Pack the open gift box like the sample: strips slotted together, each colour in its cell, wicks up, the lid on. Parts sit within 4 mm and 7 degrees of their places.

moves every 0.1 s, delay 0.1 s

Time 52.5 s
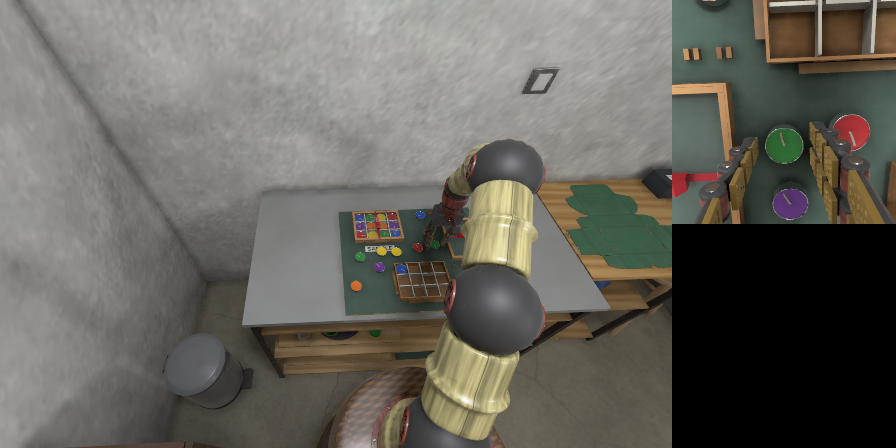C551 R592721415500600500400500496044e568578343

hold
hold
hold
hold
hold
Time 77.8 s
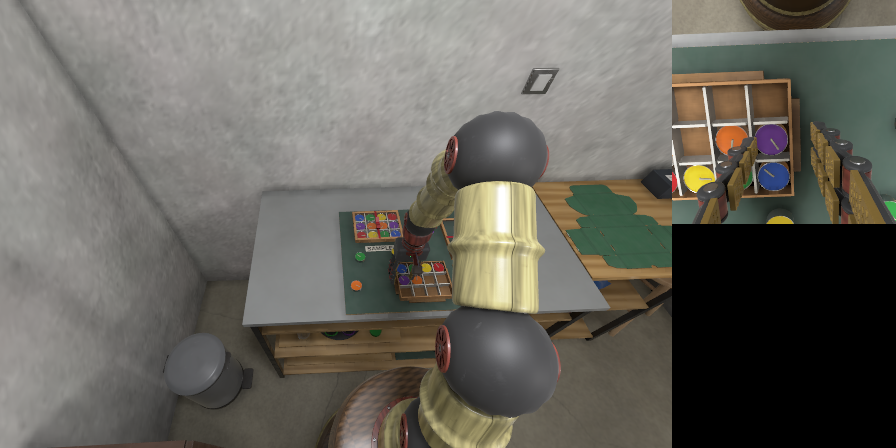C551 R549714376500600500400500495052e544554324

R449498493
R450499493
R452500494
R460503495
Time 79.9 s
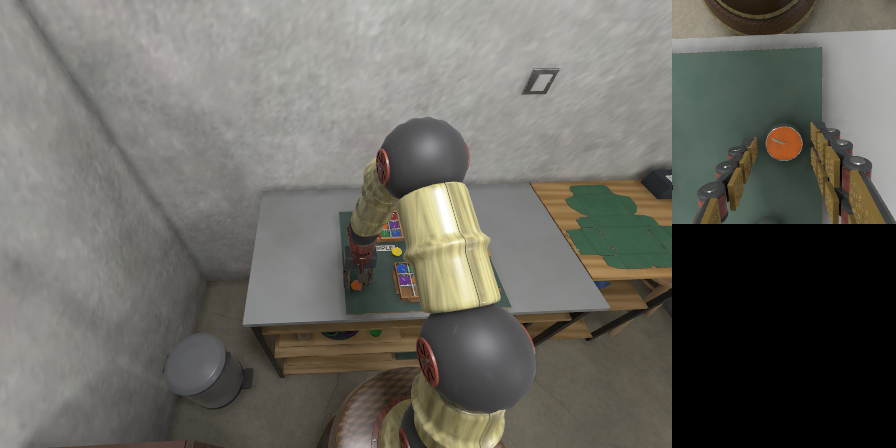C551 R518721373500600500400500496052e528558326

R501501499
hold
hold
hold
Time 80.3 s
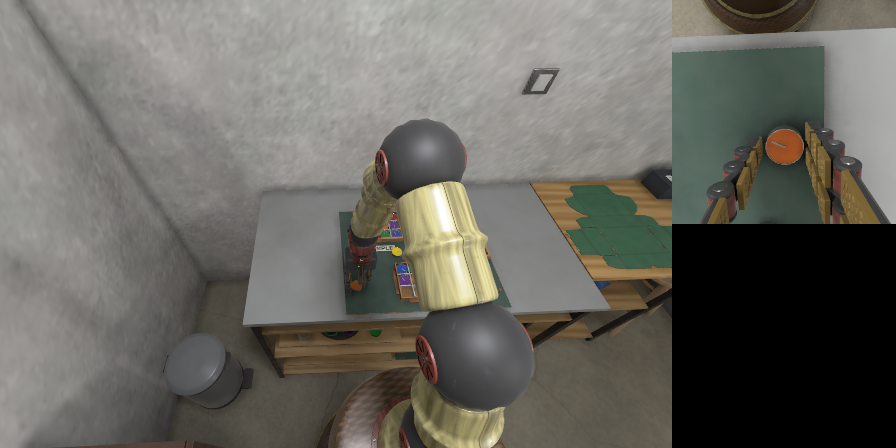C551 R518721373500600500400500496036e528559327

hold
hold
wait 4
R504486499
R509474500
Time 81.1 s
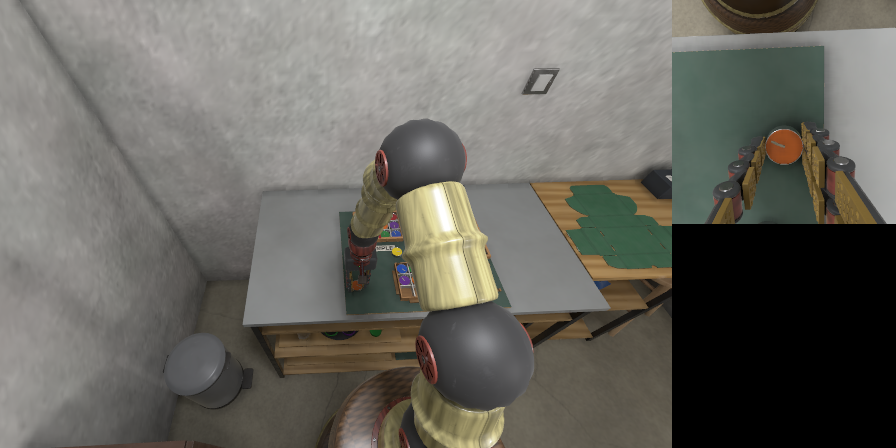C551 R518721373500600500400500496035e528557325

R525473501
R542483502
R552492504
R554497505
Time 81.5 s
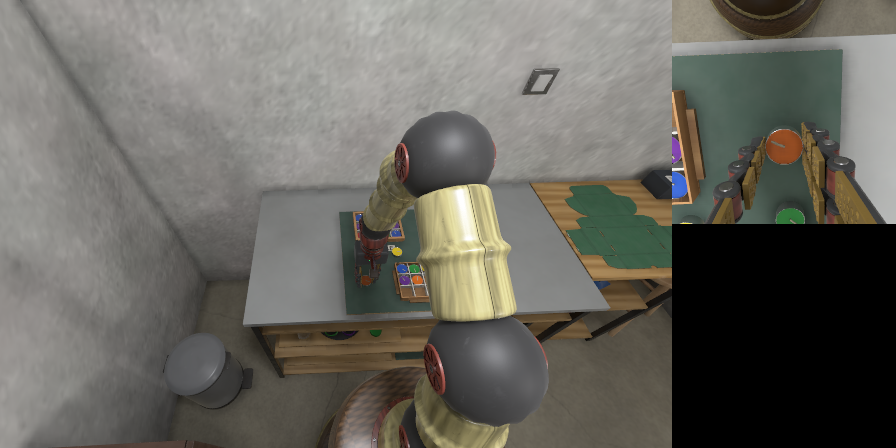C551 R530712374499600500400499495035e537552322

R554499505
R554499505
R553499504
R553499503
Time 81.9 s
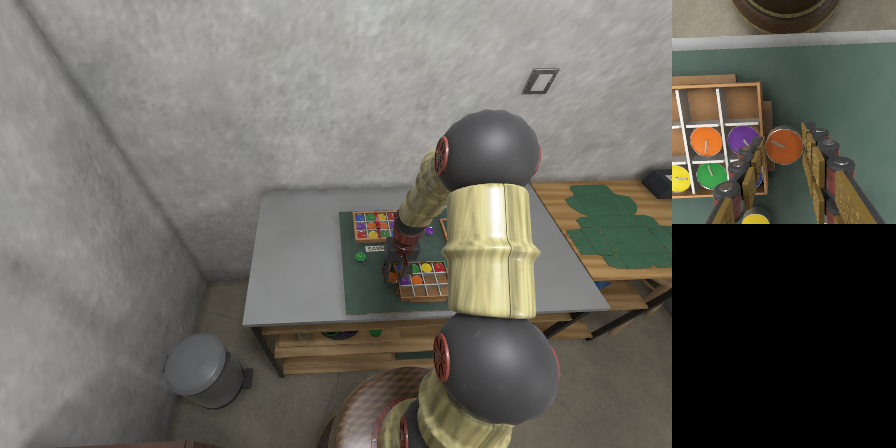C551 R553712376499600500400499495035e549553322

R553500504
R552501504
R543504503
R531504502
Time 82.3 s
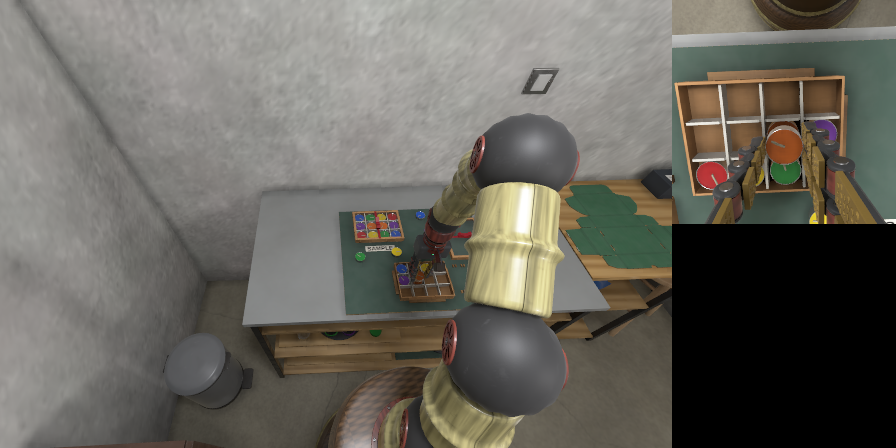C551 R574713378499600500400499495035e560556323

R516503500
hold
hold
hold
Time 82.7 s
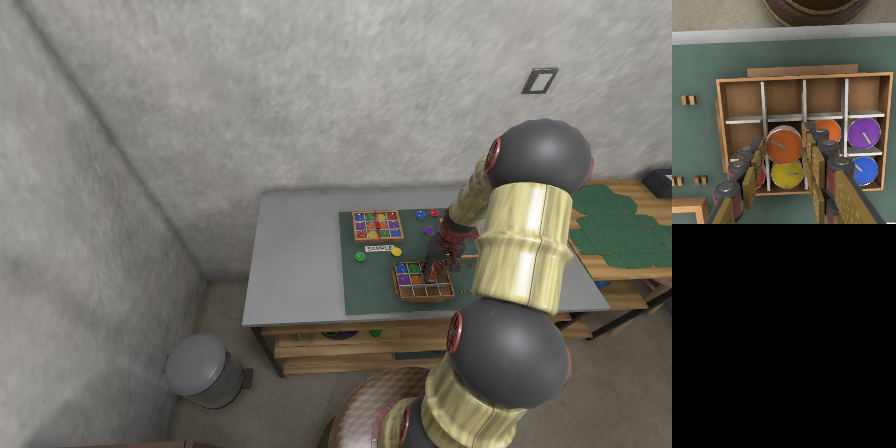C551 R580714378499600500400499496035e562557324

hold
hold
R499505499
R499510499500500500511
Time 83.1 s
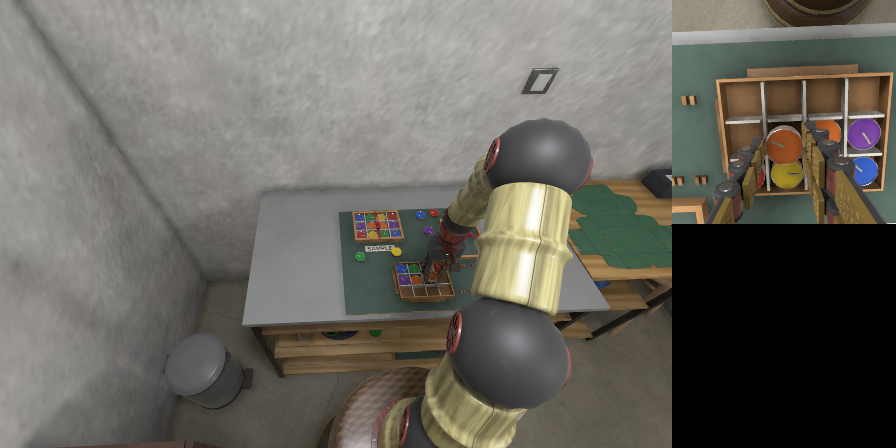C551 R580715379500600500400500496035e562558325

R499510499
R500504500
hold
hold
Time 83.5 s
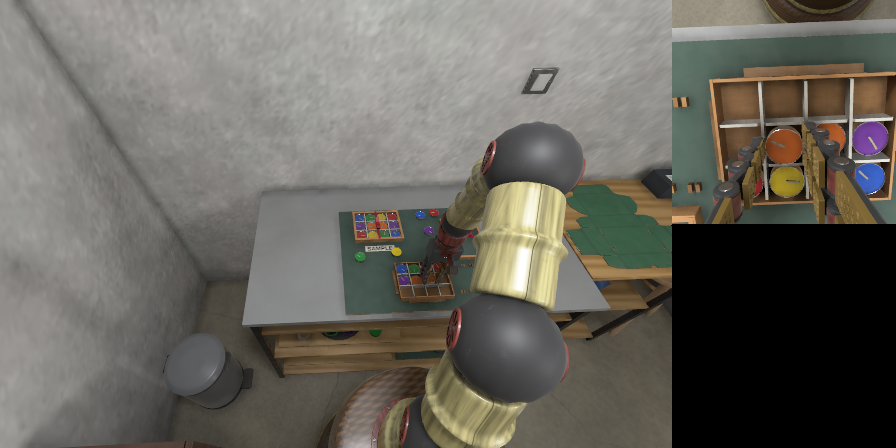C551 R580718378499600500400499496040e563560326

hold
R499499499
hold
hold
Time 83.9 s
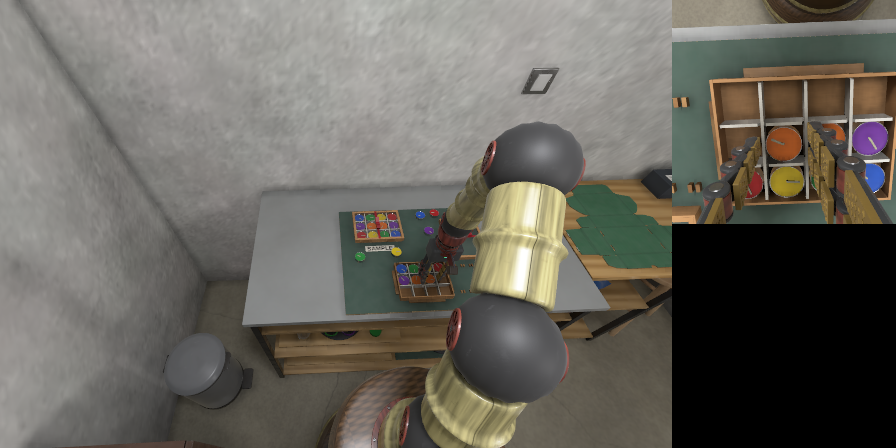C551 R580718378500600500400500496046e563560327

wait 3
R499498498
hold
hold
R499498499
hold
R499497500501500500506
R501489505
R503483514
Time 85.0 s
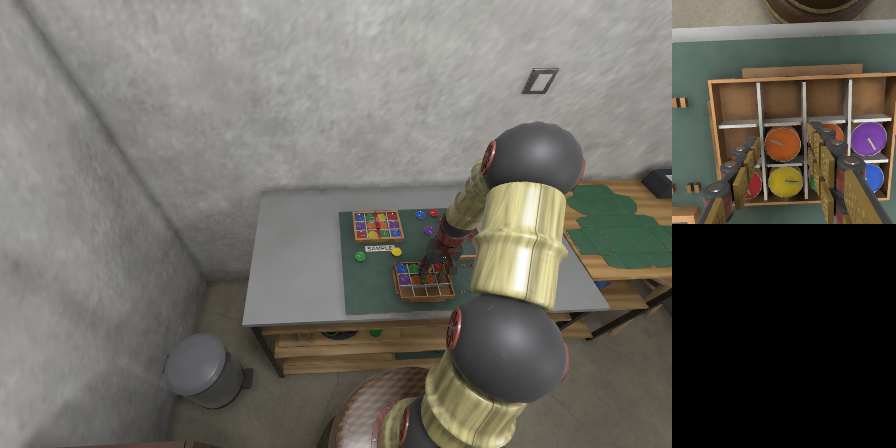C551 R580718379499600500400499496046e563559326

R506485531
R508494545
R510499552
R510500552
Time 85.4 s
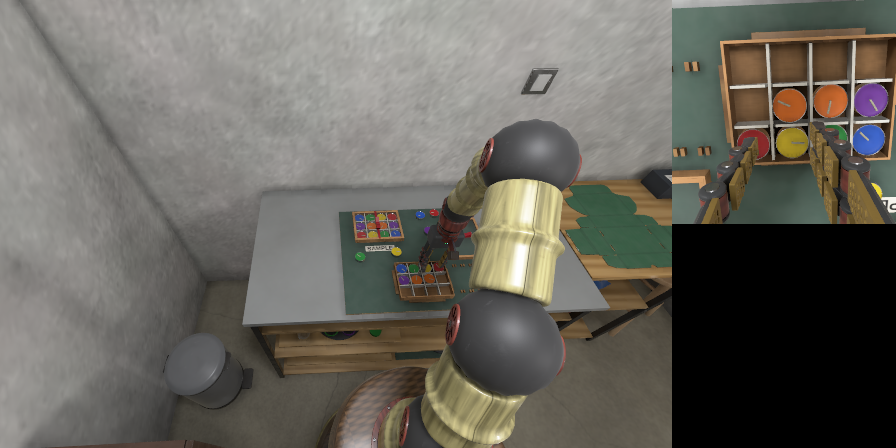C551 R583714394499600500400499496052e564564333

R510498551
R509497551
R510498551
R509500549
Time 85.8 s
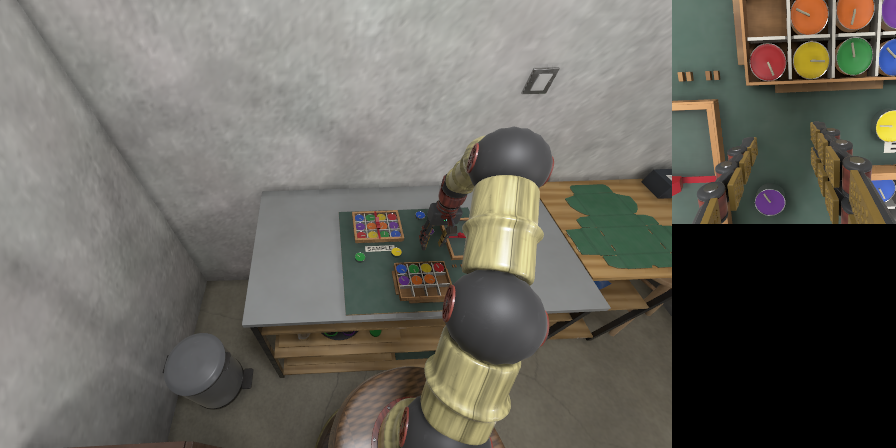C551 R587714415499600500400499495052e565574343

R508503541
R505504530
R502503514
R500499503
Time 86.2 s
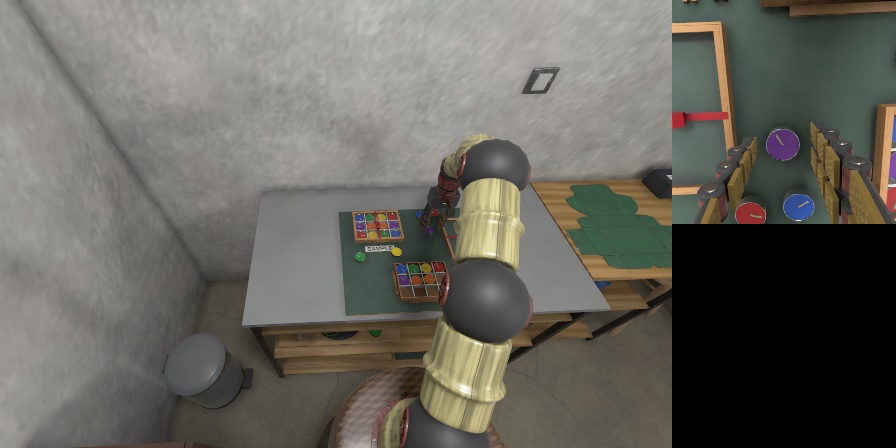C551 R590716431499600500400499496052e567584349

hold
hold
R500506499
R500513498500500500480
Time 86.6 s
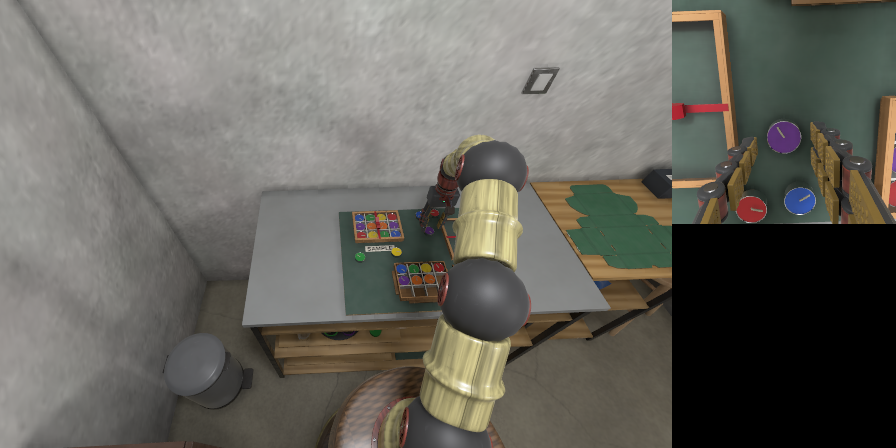C551 R590716431499600501400499496052e567584350

R499514497
R499507498
hold
hold
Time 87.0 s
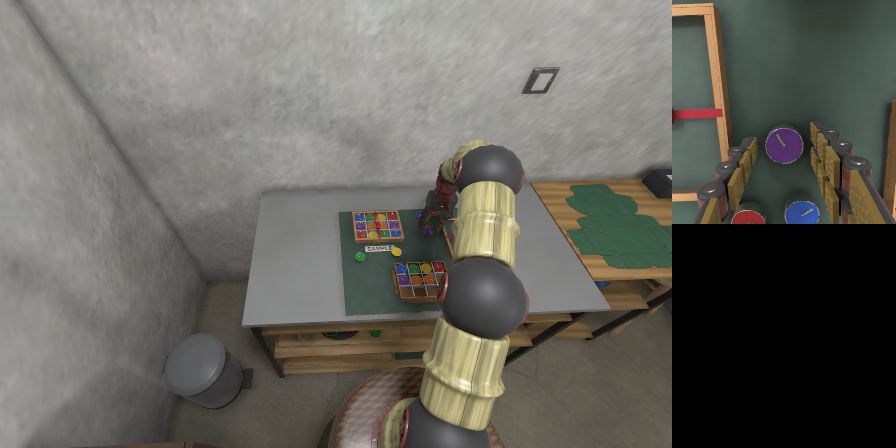C551 R590721431499600500400499496051e567586351

hold
hold
hold
hold
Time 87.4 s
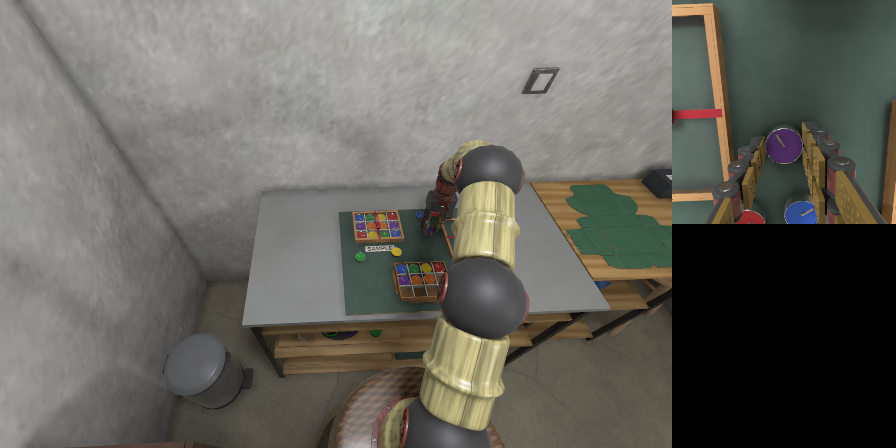C551 R590721431499600500400499496035e567586351

R499485496
R499474490
R500473473
R500484455
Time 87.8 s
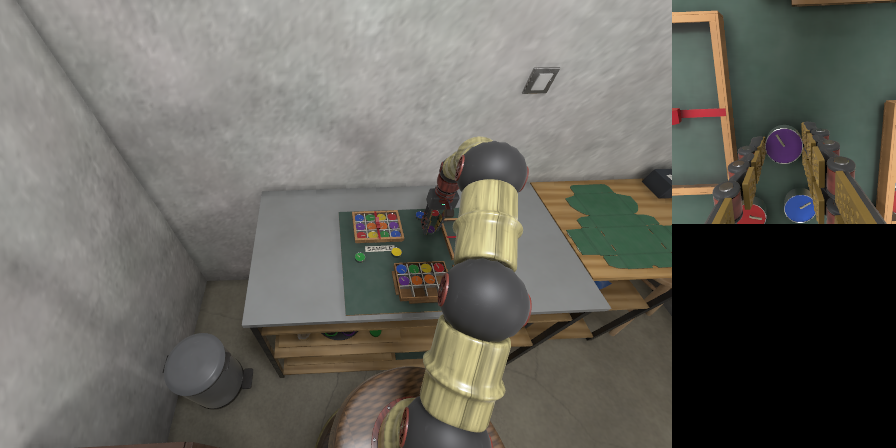C551 R590715428500600501400500495035e566579346

R500492446
R501496445
R500499445
R500499445
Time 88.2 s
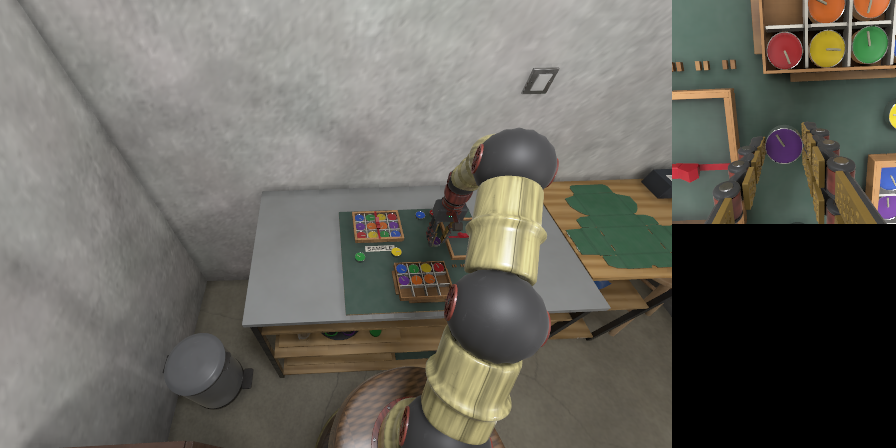C551 R590712407499600501400500495035e567567335

R500499445
R500499447
R500502456
R499504468
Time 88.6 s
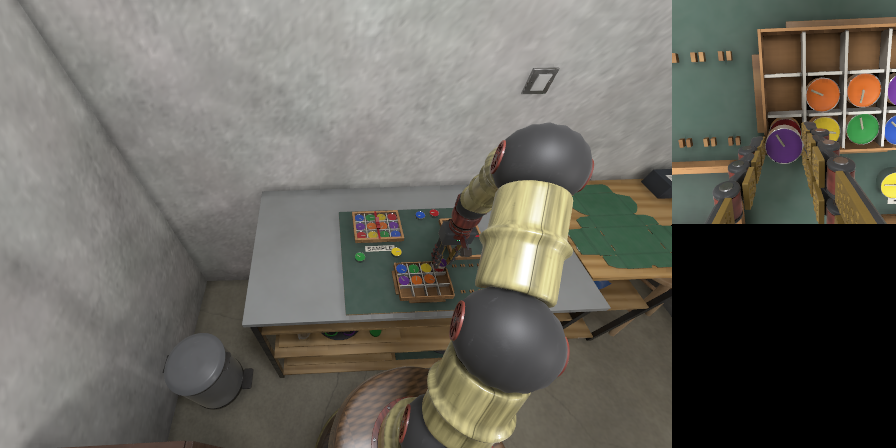C551 R591713385499600501400499495035e567559325

R499504483
hold
R500498499
hold
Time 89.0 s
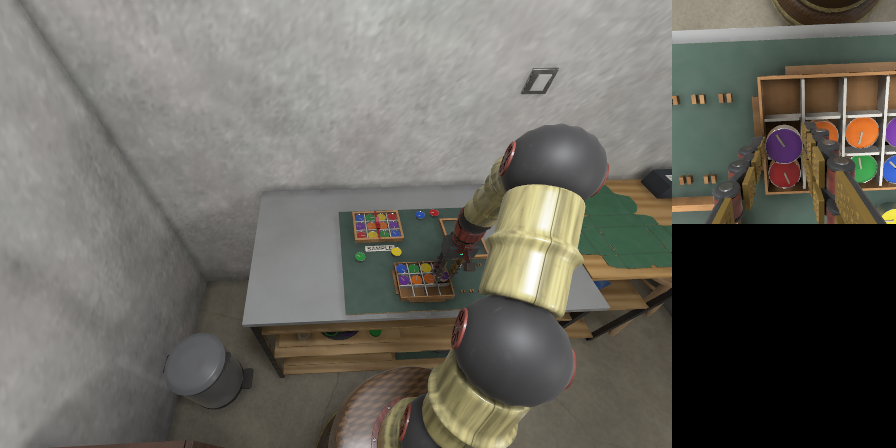C551 R590714379499600500400499496035e568559324

hold
hold
R499503499
R500508499500500500511
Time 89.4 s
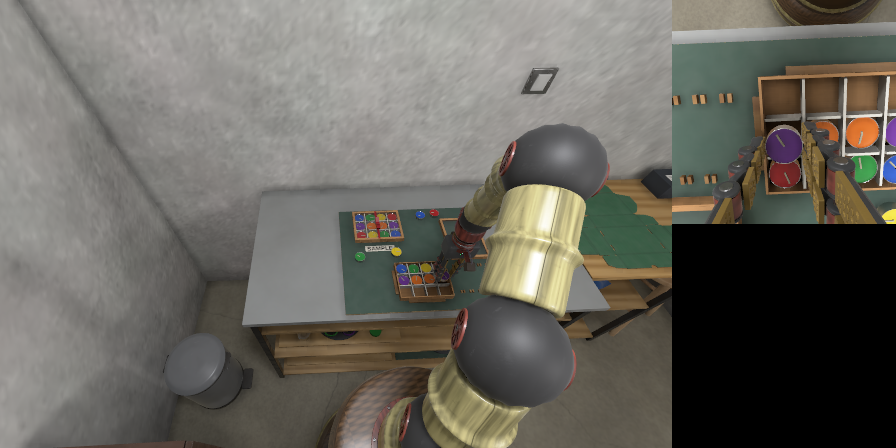C551 R591714379499600500400499496035e568559324

R500508499
R500504499
hold
hold
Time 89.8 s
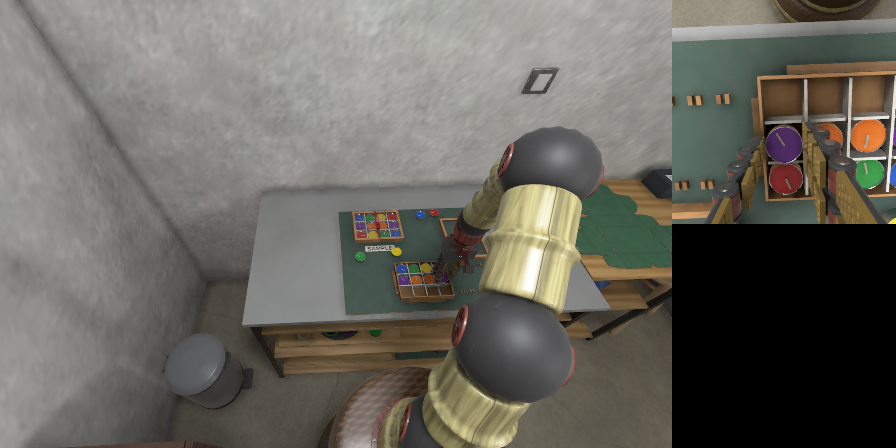C551 R591718379499600500400499496043e568561325

hold
hold
hold
hold
R500490506500500499497
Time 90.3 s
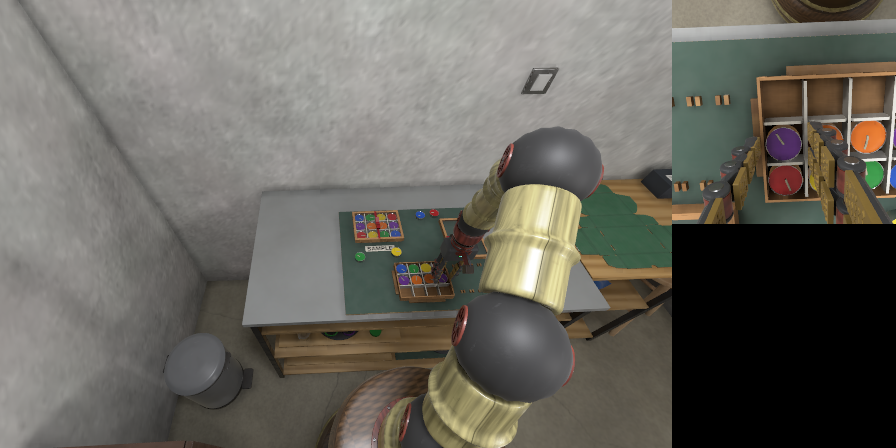C551 R591718379499600500400499496046e568561325

R501483515
R503486532
R505495544
R506499551
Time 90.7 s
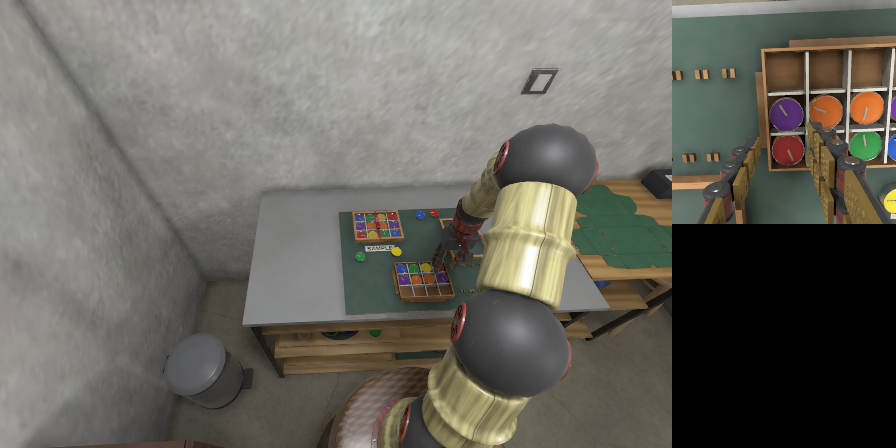C551 R592713391500600500400500496043e568563330

R506499553
R506498551
R506497550
R506497551
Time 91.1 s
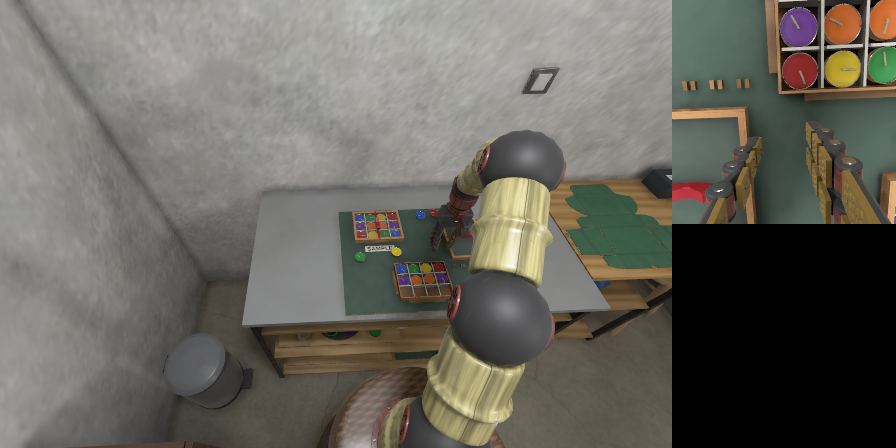C551 R595713413500600499400500496043e569573340

R506498552
R506499552
R506499551
R505499551
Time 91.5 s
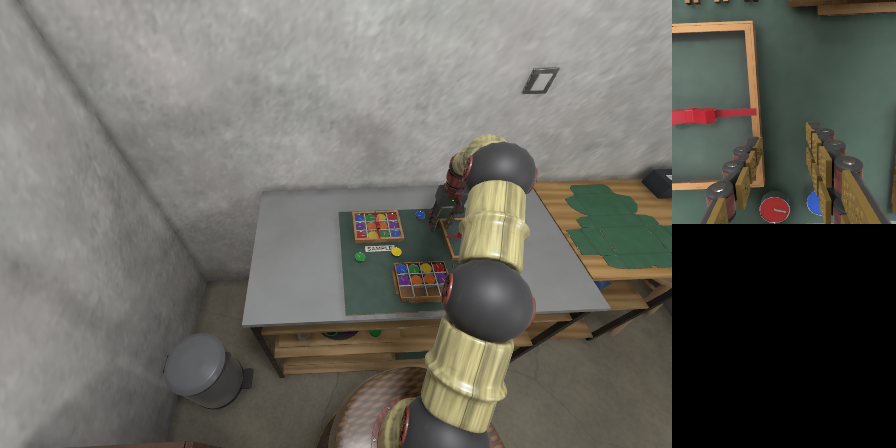C551 R597714435500600499400500496043e570587351

R505499549
R504502540
R503504529
R502503514
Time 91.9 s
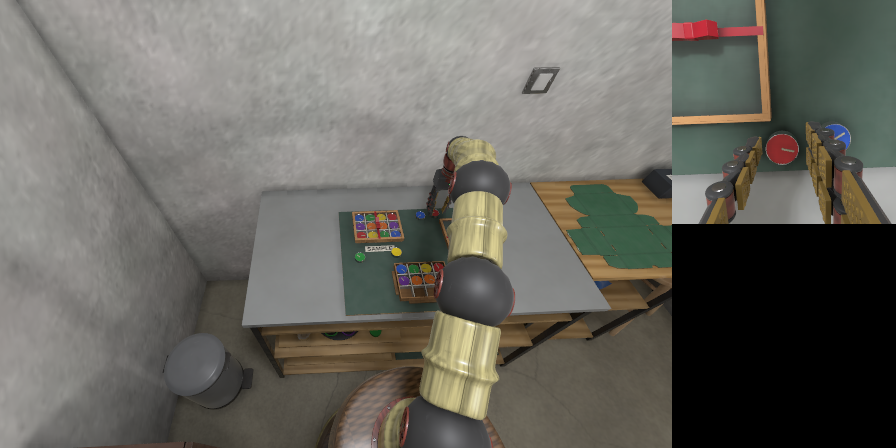C551 R599715452500600499400500496043e571605359

hold
R500497498
hold
R499500499
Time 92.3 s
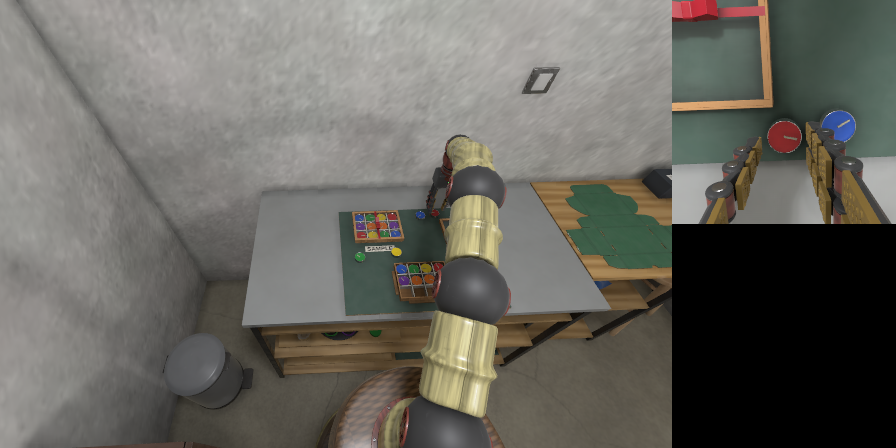C551 R600715454500600500400500496043e571606360

R499507498
R499513497500500500489
R499512497
R500506498
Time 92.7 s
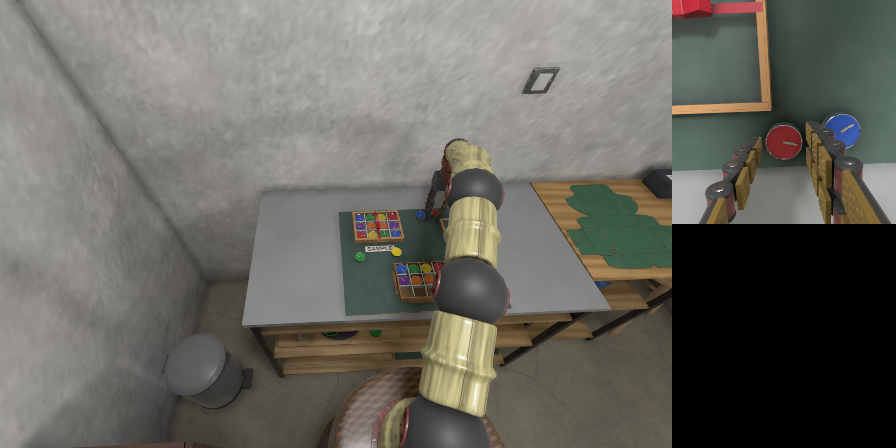C551 R599720453500600500400500496043e571609360

R500500499501500500500
R499498498
hold
hold
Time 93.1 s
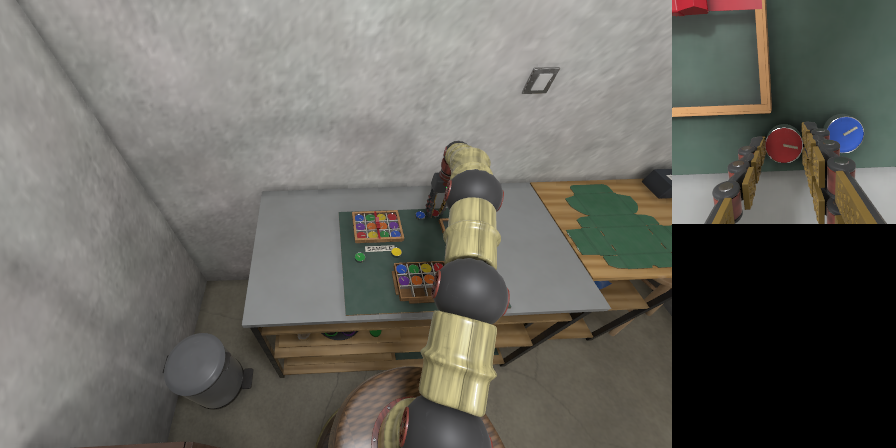C551 R599721453500600500400500496035e571609360

hold
hold
R498485496
R496473490
R489473476
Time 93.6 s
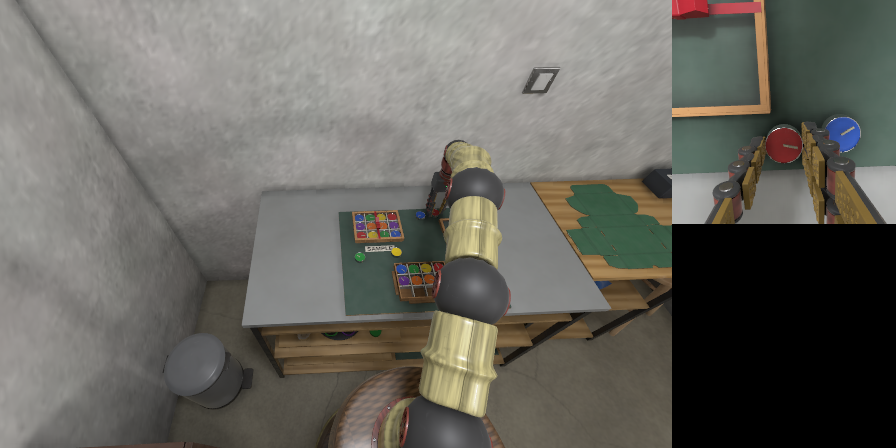C551 R599716452500600501400500496035e570603358

R481485459
R477493451
R477495450
R477499450
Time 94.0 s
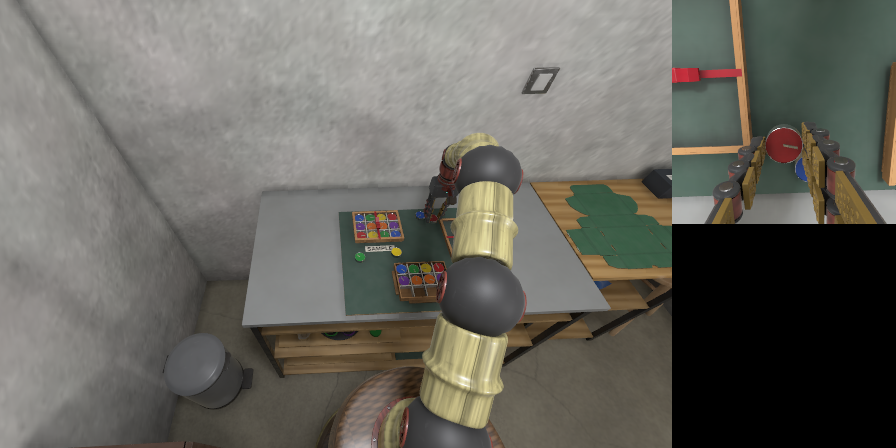C551 R591712434500600502400500496035e566583350

R477499451
R476498451
R476498450
R477498450
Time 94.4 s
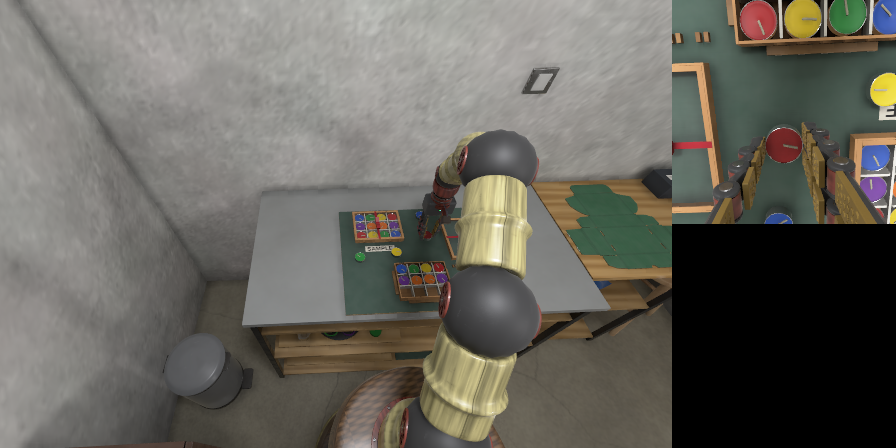C551 R581712414500600501400500496035e562570340

R477498450
R477498451
R477498451
R477498451
